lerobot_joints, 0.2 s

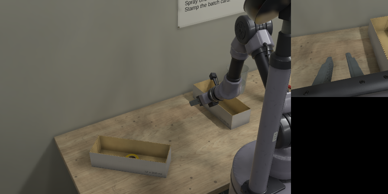R joints 11 42 126 145 44 -5, 578 -39 142, 75 10 -65, 13 -99 -1, 34. Torso joints 279. Camera -549 764 1092, 75 -36 -55, -46 -89 -4
{"j1.pos": 10.6, "j2.pos": 41.5, "j3.pos": 126.2, "j4.pos": 145.5, "j5.pos": 44.0, "j6.pos": -4.5, "grip.pos": 31, "t1.pos": 279.3}

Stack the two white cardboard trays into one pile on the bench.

{"j1.pos": 15.7, "j2.pos": 42.9, "j3.pos": 121.6, "j4.pos": 144.8, "j5.pos": 40.8, "j6.pos": -2.2, "grip.pos": 31, "t1.pos": 279.4}
